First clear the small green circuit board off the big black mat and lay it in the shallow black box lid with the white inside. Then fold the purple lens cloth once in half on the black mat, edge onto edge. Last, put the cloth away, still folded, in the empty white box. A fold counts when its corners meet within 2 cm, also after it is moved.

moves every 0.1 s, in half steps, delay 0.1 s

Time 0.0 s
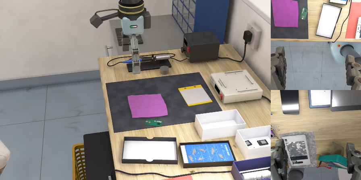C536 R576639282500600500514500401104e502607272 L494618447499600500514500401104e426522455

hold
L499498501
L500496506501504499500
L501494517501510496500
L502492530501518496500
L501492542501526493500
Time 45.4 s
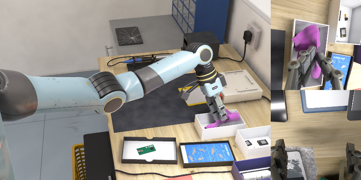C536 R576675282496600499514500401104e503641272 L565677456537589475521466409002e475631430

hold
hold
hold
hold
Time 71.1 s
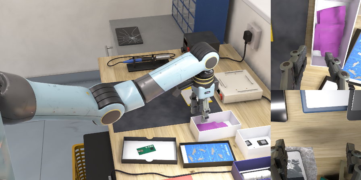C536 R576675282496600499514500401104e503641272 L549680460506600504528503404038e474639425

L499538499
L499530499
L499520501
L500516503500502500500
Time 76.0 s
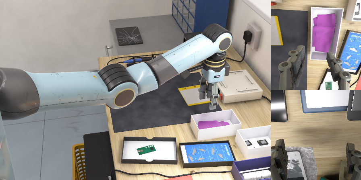C536 R576675282496600499514500401104e503641272 L555668462507600504518503402042e482626425

L511556505505500483500
L507552504504500487500
L504548501
L500548500
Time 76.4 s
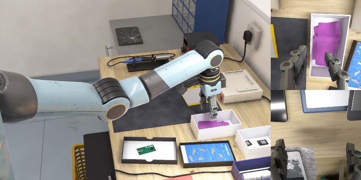C536 R576675282496600499514500401104e503641272 L557680463516598507519504402037e477634425

L499544499
L499538499
L500530500
L499524501
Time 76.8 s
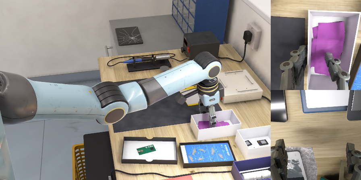C536 R576675282496600499514500401104e503641272 L557687463516598507519504402037e477636424

L500512506
L502504507
L505498510
L503498511
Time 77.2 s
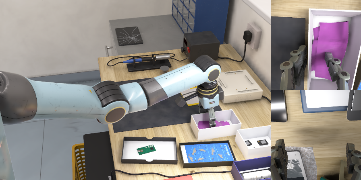C536 R576675282496600499514500401104e503641273 L558689464516599507519504402037e478634424

L503498511
L503498508
L503498506
hold
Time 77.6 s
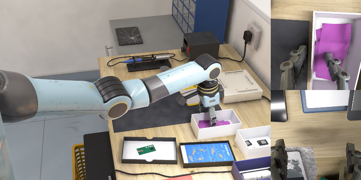C536 R576675282496600499514500401104e503641273 L559689466516598507519504402037e479631424

hold
hold
L500500503499502499500
L502500507497502497500
L502500510496502496500
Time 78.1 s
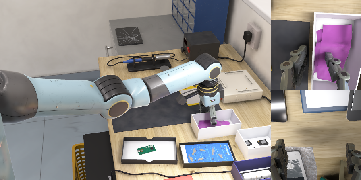C536 R576675282496600499514500401104e503641273 L559689467517598505518502402037e480630425

L502500510
L502500510498500496500
L502500510
L503500511
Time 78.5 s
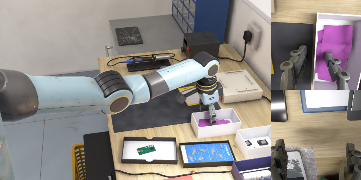C536 R576675282496600499514500401104e503641272 L559689469519598504518501402037e480628426

L503500511
hold
hold
hold
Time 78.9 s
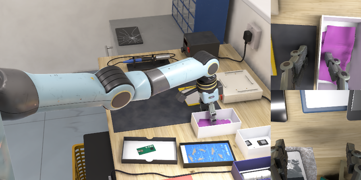C536 R576675282496600499514500401104e503641272 L560689470519598504518501402037e481625427

L497482500
L497464500
L496444502
L496436499499498499508
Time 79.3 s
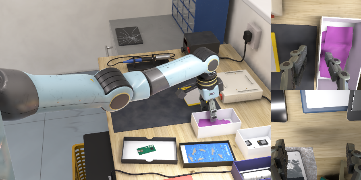C536 R576675282496600499514500401104e503641273 L559681471520598504518501402037e480627427

L496442493497490500500
L500454486497480503520
L502468477495470506500
L505474474493464504514
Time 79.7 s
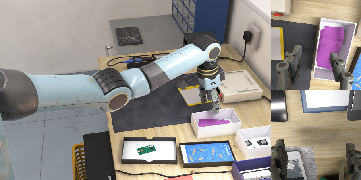C536 R576675282496600499514500401104e503641273 L559673468517598505530499405057e480627427

L503478473493462504500
L502478474495462506517
L503478473493462507500
L503478473493460507517
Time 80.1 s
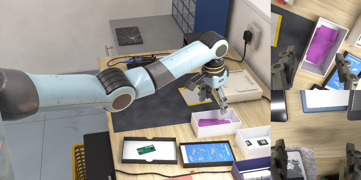C536 R576675282496600499514500401104e503641273 L560669463513599504554496416080e483624424

L503478473493460504500
L505478474493462504514
L502482477495468506500
L502484483496474504500
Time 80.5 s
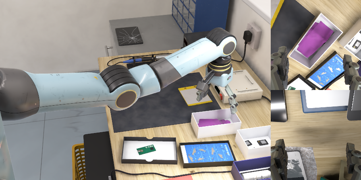C536 R576675282496600499514500401104e503641273 L561665458508600502574495433100e486621422

L500492489497484503500
hold
hold
L500498500
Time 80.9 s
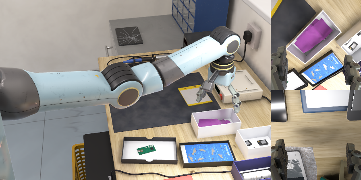C536 R576675282496600499514500401104e503641273 L561664456506600501579496439100e486620421

hold
L497500503501506499491
L496504507501514496500
L493510516501524496479
L491516522504532496500
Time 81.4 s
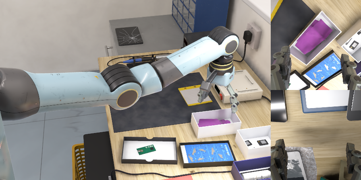C536 R576675282496600499514500401104e503641272 L560665458508600501573495432085e485622422

L488518524504536496478
L488518524505538494500
L489516523504538493478
L489518523504536493500
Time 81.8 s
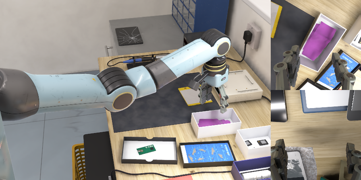C536 R576675282496600499514500401104e503641272 L558669463513599502553495415057e481626425

L489518523503536494479
L489518523504538496500
L489516523504538496478
L491518522505538494500
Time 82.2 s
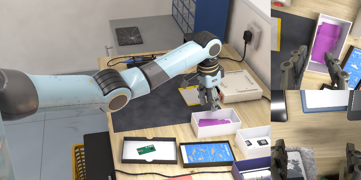C536 R576675282496600499514500401104e503641272 L556673468517598501526496403024e478628429

L492526517503528494500
L496536510501516496500
L500546506
L503550500
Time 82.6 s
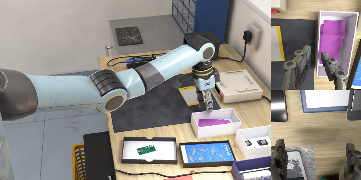C536 R576675282496600499514500401104e503641272 L556681470520598500515497401022e476630430

L503542500
L501530501
L500522503
L500520503
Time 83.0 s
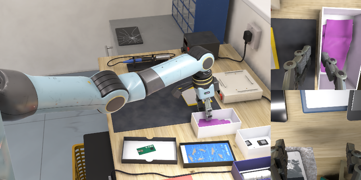C536 R576675282496600499514500401104e503641273 L556688470520598500516497401022e477630429

L499514501501500501500
L494506497500500503500
L490502493500500503500
L488502492499500504500
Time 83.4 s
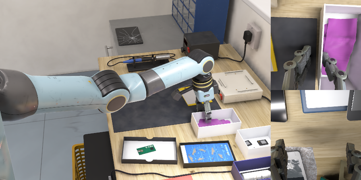C536 R576675282496600499514500401104e503641273 L556689470519598500516497401022e477630428

L487502490499500504500
L487502490499500504500
L487502490499500504500
L490502490
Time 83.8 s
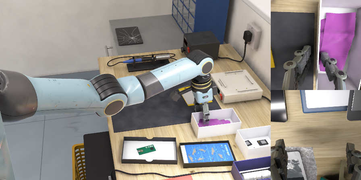C536 R576675282496600499514500401104e503641273 L553689468516599500515497401022e476633428

L491502492499498504500
hold
L497502497499500501500
hold
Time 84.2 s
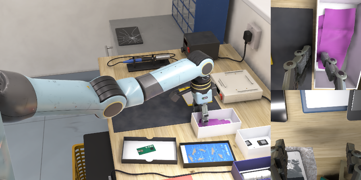C536 R576675282496600499514500401104e503641273 L553689468514599500516497401022e475633428

hold
L499494504504500501510
L502488510510500501512
L510488515510500498500
L515492517507500496500
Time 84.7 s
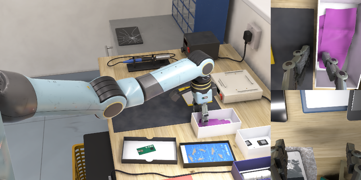C536 R576675282496600499514500401104e503641272 L553688469514599504515502401034e476633427

L512496517
L503500514
L497502509
L492504503499500501500
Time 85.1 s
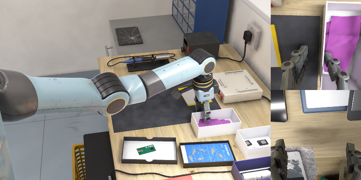C536 R576675282496600499514500401104e503641272 L555688472515599506516503401034e477630428

L489502500
L487500502500500503500
L486502500500500503500
L487500502500500503500
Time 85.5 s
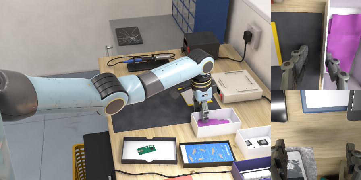C536 R576675282496600499514500401104e503641272 L553689472514599505515503401034e476632428

L489502500
L486502500500500503500
L487500499
L489498500499500501500
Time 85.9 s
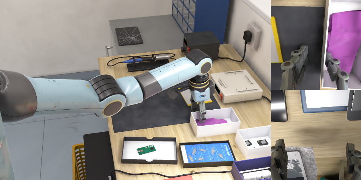C536 R576675282496600499514500401104e503641272 L550689472512599505515503401034e474634429

L493500502499500501500
hold
hold
L499498499
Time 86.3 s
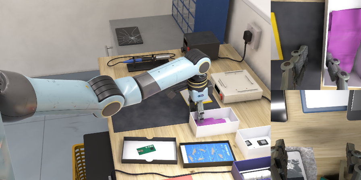C536 R576675282496600499514500401104e503641272 L549689472512599504515503401034e474634429

hold
hold
hold
L500492497500498500500
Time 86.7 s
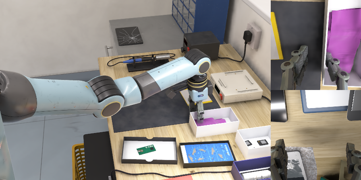C536 R576675282496600499514500401104e503641273 L549689472512599505515503401034e474634429

L501482493
L503462491500498500500
L503446494500498500500
L504436496
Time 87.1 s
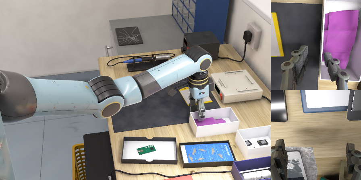C536 R576675282496600499514500401104e503641273 L550682471512599505517503401034e474634429

L505440494500494500513
L510454487497482500500
L512468481496470502524
L513480477496464502500
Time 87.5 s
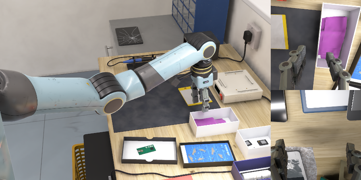C536 R576675282496600499514500401104e503641272 L551673469511599505528501404054e476631429

L516480477494464500516
L516482477494464500500
L516480477494462500518
L516480477496462502500
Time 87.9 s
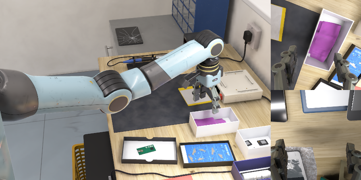C536 R576675282496600499514500401104e503641273 L555669464509600503551498414076e480628426

L516480477496464502517
L518480475494464500500
L516482477494464500512
L514484480496468502500
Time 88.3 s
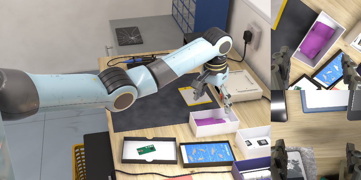C536 R576675282496600499514500401104e503641273 L558666459508600502572496431099e484623423

L509486484497476500500
L505492491499486499500
hold
hold
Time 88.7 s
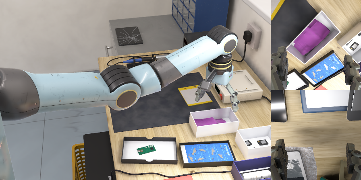C536 R576675282496600499514500401104e503641273 L560664457507600501579495440100e485622422

L499498499
hold
hold
L495504506501510501493
L489508509501520501482
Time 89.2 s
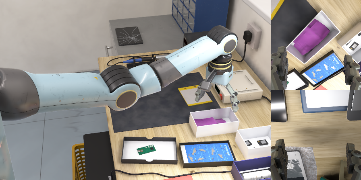C536 R576675282496600499514500401104e503641272 L560664457507600501578495438098e485622422

L485514513501530501500
L482516516504534501481
L481520518504538501500
L481520515504538501484
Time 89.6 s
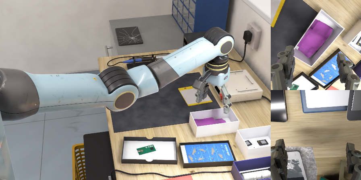C536 R576675282496600499514500401104e503641272 L556668461507600502562498422071e483625424

L479518516503538503500
L479518516503538503483
L481518518504538501500
L482520516504538501484
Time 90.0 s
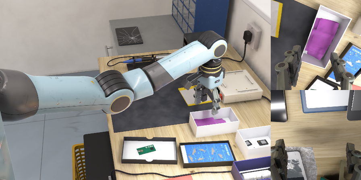C536 R576675282496600499514500401104e503641272 L553671463506600503542500409049e479629426

L482520516504538501500
L483522515504534501500
L486532509501520501500
L492542503500508500500
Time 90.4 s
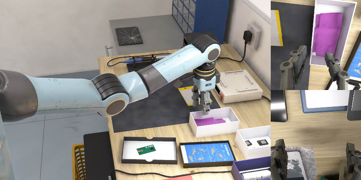C536 R576675282496600499514500401104e503641272 L550676467506600504518503402038e476632428

L496548499
L497546497
L499536499
L497526500
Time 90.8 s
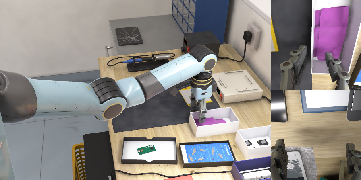C536 R576675282496600499514500401104e503641272 L549685467506600504517503401038e475635427

L499518501
L500514503
L502508507
L503502511
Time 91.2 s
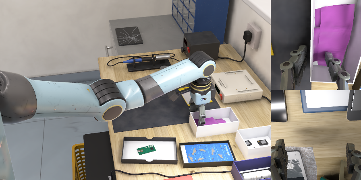C536 R576675282496600499514500401104e503641273 L549689467506600504517503401038e476635427

L502498513
L503498514
L502498513
L502498510
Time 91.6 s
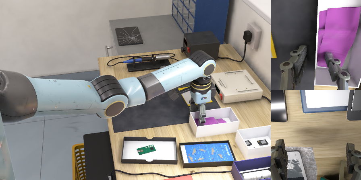C536 R576675282496600499514500401104e503641273 L550689470506600504517503402038e477631427

L502498507
hold
hold
hold
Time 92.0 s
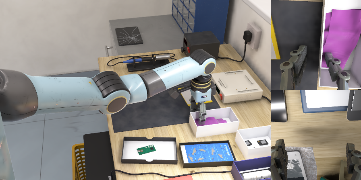C536 R576675282496600499514500401104e503641273 L550689471506600504517503402038e478630428

L499482499
L499464499
L500444500
L501436499500498500508
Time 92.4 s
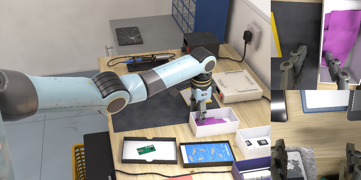C536 R576675282496600499514500401104e503641273 L550683471507600504517503402038e477630428

L505440494500490500500
L508452488497480500519
L514466480496470499500
L515474476496462499517
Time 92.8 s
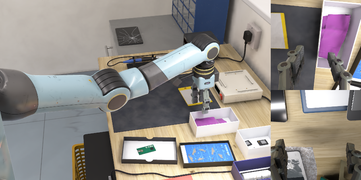C536 R576675282496600499514500401104e503641273 L552673469506600504529502404057e479627428

L518478473496460499500
L516480474496460499518
L518480475496460499500
L518478475496460499517
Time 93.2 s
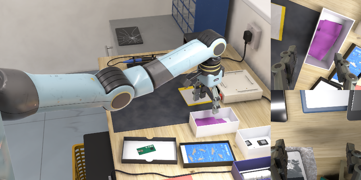C536 R576675282496600499514500401104e503641273 L555670464506600503552499414080e482625425

L518478473496460499500
L516478474497460497513
L515482478499466499500
L511486483497474500500
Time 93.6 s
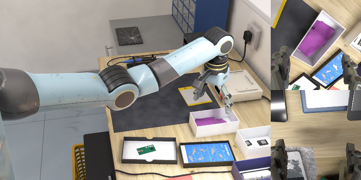C536 R576675282496600499514500401104e503641273 L558665459507600502573496432100e485622423

L507492490497484500500
hold
hold
hold
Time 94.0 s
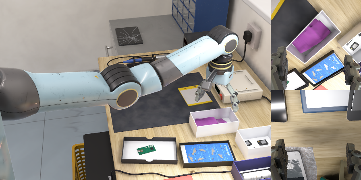C536 R576675282496600499514500401104e503641273 L560664457507600501580495440100e486621422

L495504506501510499492
L490508513504520498480
L485514522504530498500
L485516524504536498479
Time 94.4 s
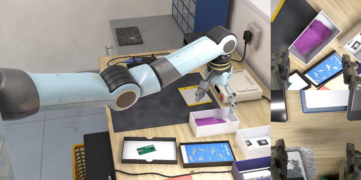C536 R576675282496600499514500401104e503641272 L559665459507600502574496433083e484623423

L482518527506540500500
L484518526507540498481
L484518526507540498500
L482518525504538498481
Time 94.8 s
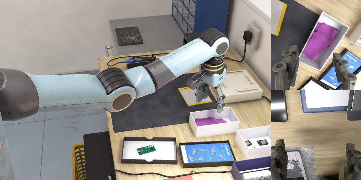C536 R576675282496600499514500401104e503641272 L556669464509599504553499415057e480627426

L482518525504538498500
L484518526504538498485
L484524523506536500500
L486528520506530500500
